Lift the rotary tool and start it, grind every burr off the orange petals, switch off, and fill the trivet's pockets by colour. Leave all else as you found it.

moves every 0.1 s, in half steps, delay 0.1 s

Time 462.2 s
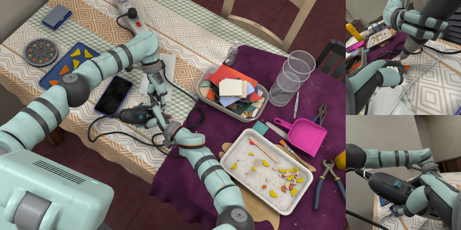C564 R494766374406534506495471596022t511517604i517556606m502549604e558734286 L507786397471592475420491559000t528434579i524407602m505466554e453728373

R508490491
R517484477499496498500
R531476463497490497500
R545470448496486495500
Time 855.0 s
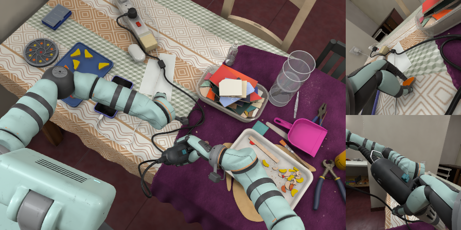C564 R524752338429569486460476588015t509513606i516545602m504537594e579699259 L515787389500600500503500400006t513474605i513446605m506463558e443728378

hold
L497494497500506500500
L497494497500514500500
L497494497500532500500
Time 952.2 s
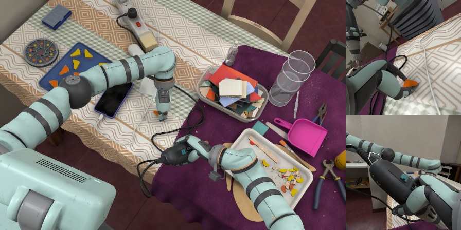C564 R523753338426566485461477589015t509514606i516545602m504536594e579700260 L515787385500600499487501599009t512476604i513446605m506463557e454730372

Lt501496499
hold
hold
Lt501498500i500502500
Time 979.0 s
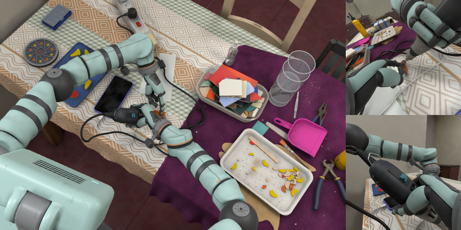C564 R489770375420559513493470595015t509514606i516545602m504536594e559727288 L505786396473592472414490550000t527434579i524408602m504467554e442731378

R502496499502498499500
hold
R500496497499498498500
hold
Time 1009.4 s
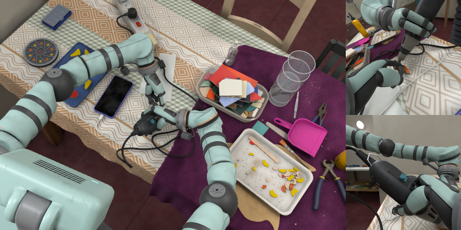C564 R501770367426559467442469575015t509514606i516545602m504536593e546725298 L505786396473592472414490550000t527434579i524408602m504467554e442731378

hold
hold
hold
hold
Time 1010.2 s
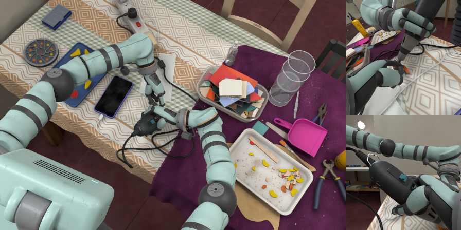C564 R501770367426559467442469575015t509514606i516545602m504536593e546725298 L505786396473592472414490550000t527434579i524408602m504467554e442731378

hold
hold
hold
R500496500
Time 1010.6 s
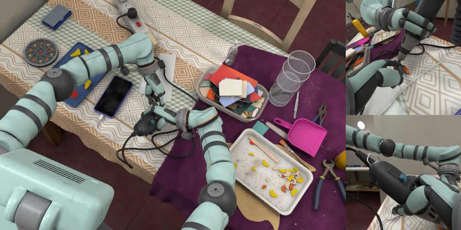C564 R501770367426559467442469575015t509514606i516545602m504536593e546725298 L505786396473592472414490550000t527434579i524407602m504467554e442731378

hold
hold
Li494510503
hold
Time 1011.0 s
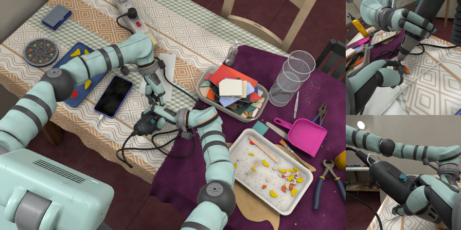C564 R501770367426559467442470575015t509514606i516545602m504536593e546725299 L505786396473592472414490550000t527434579i524407602m504467554e442731378

hold
hold
hold
hold
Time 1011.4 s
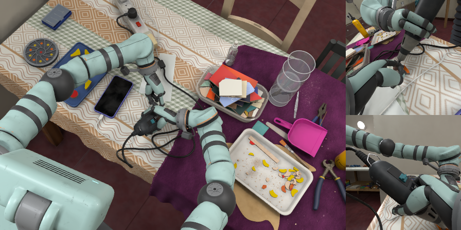C564 R501770367426559467442469575015t509514606i516545602m504536593e546725299 L505786396473592472414490550000t527434579i524408602m504467554e442731378

hold
hold
hold
hold
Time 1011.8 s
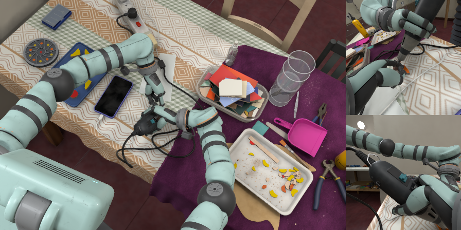C564 R501770367426559467442470575015t509514606i516545602m504536593e546725299 L505786396473592472414490550000t527434579i524408602m504467554e442731378

hold
hold
hold
hold
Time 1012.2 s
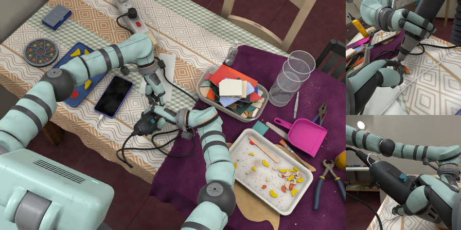C564 R501770367426559467442469575015t509514606i516545602m504536593e546725299 L505786396473592472414490550000t527434579i524408602m504467554e442731378

R500496500
hold
hold
R500494497
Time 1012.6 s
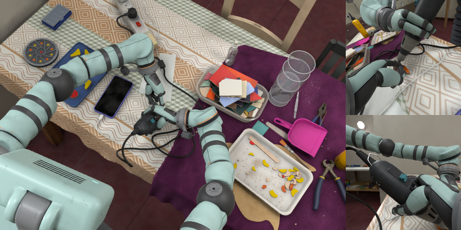C564 R501770367426559467442470575015t509514606i516545602m504536593e545725299 L505786396473592472414490550000t527434579i524408602m504467554e442731378

R503492497
R509490495
R518484484500502497500
R528474471499506496500
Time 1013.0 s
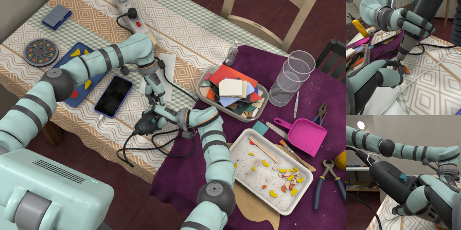C564 R502769367426559467442470575014t509514606i516545602m504536593e549724297 L505786396473592472414490550000t527434579i524408602m504467554e442731378

R540464451497512497500
R548456433496516495500 L495510497
R550452423496518495500 L495502497
R551452420496518495500 L495490497
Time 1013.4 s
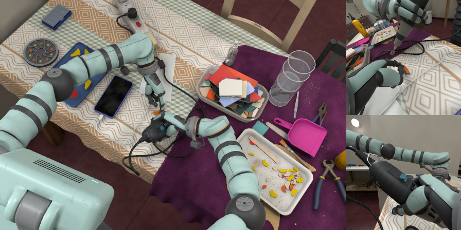C564 R509764357426561472447472581014t509514606i516545602m504536593e563716286 L505786396473592472414490550000t527434579i524408602m504467554e442731378

R547452423496518495500 L495478497508494506500
R543454430495516497500 L498470494508484504500i497506502
R532464444495512497500 L501474492510468502500i503496499
R520474462497508497500 L504486489513456502500i505493498e448484516
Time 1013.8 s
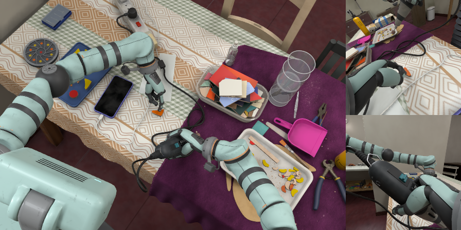C564 R520754340424562482460477589014t509514606i516545602m504536593e578702262 L505782395473593474410485542000t527434579i518417605m504467554e434728381

R510486481 L505494490514448501500i505493498
R503494495 L505494490513446500500i503495498
L505494490513446500500
L507494489513446500500
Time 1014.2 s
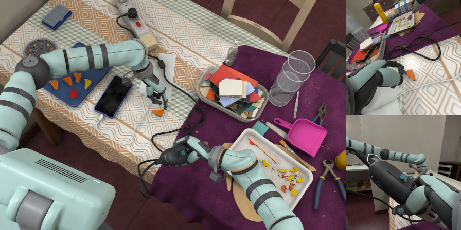C564 R523752337424563483462478590014t509514606i516545602m504536593e579701259 L507781393482595475402482503000t527434579i524409602m504467554e422723384

L507494486513448500500
L507494486514448501500
L508494488514446501500
L508496488513446500500
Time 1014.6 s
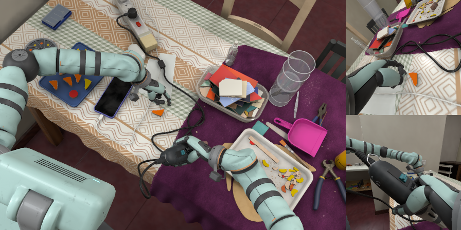C564 R522752337424563483462478590014t509514606i516545602m504536593e579701259 L509780392490597479407483467000t527434579i524408602m504467554e419719385

L507494489513446500500
L507494489514446501500
L508494488514446501500
L510494487516446500500
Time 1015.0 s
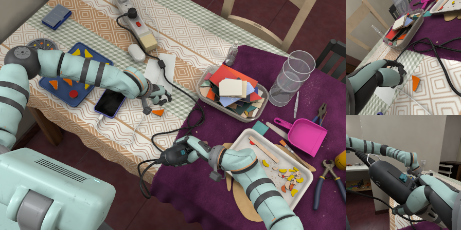C564 R522752337424563483462478590014t509514606i516545602m504536593e579701259 L511780390497599486428488432000t527434579i524408602m504467554e422716385

L510494487516446500500
L508494488514448501500
L507496489511456501500
L504496492508468501500
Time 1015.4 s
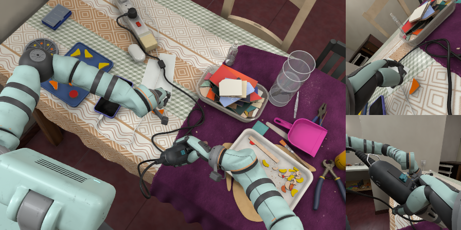C564 R522752337424563483462478590014t509514606i516545602m504536593e579701259 L513779388500600496461497408000t527434579i524408602m504467554e432717384

L500496494503484500500
L499496498500494500500
L499498498
hold
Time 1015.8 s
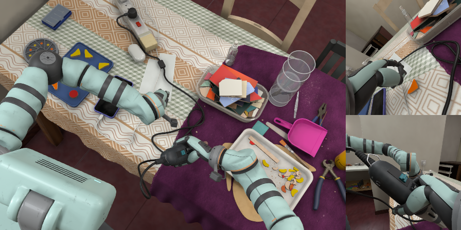C564 R523752337424563483462478590014t509514606i516545602m504536593e579701259 L514779387500600500475500403000t527434579i524408602m504467554e437717383

hold
hold
hold
hold
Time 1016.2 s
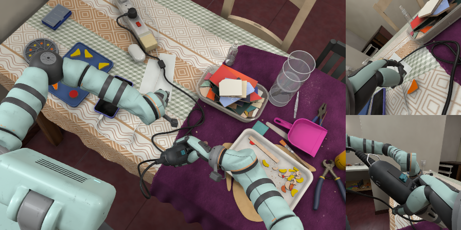C564 R523752337424563483462478590014t509514606i516545602m504536593e579701259 L514779387500600500475500403000t527434579i524408602m504467554e437717383

L497498500
hold
hold
hold
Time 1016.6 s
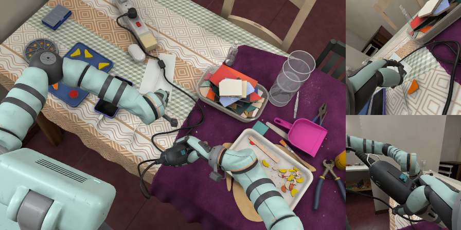C564 R522752337424563483462478590014t509514606i516545602m504536593e579701259 L514779387500600500475500403000t527434579i524408602m504467554e437717383

hold
L508496506500496500500
L517496517500492500500
L526496531502488499500
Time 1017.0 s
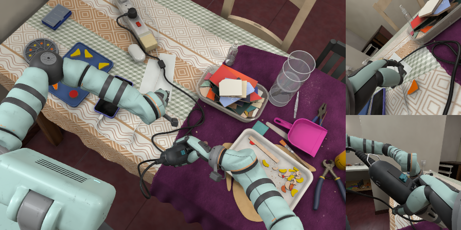C564 R522752337424563483462478590014t509514606i516545602m504536593e579701259 L515779388500600499476499403000t527434579i524408602m504467554e438717382

L535494538502484499500
L531494534502486499500
L519496523502490499500
L506496510
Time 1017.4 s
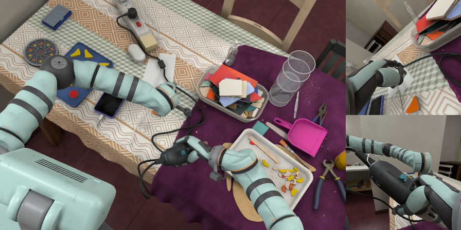C564 R523752337424563483462478590014t509514606i516545602m504536593e579701259 L522779396500600500487500401000t527434579i524408602m504467554e446718379

L501496502
hold
hold
hold
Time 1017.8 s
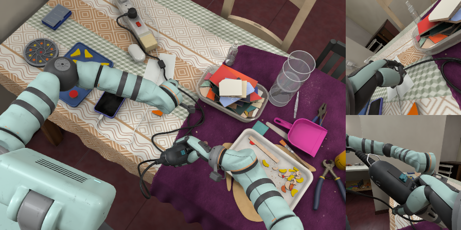C564 R522752337424563483462478590014t509514606i516545602m504536593e579701259 L523779397500600500488500401000t527434579i524408602m504467554e446718379

hold
hold
hold
hold
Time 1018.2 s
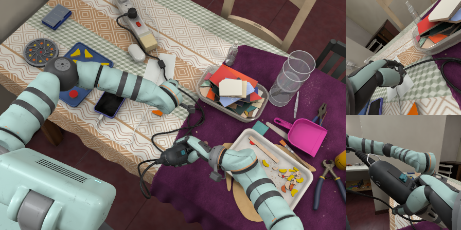C564 R523752337424563483462478590014t509514606i516545602m504536593e579701259 L523779397501600500488500401000t527434579i524408602m504467554e446718379

hold
hold
hold
hold
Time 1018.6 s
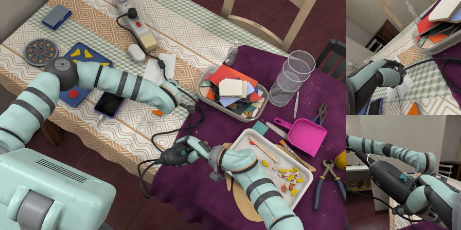C564 R523752337424563483462478590014t509514606i516545602m504536593e579701259 L523779397501600500488500401000t527434579i524408602m504467554e446718379

hold
hold
hold
hold
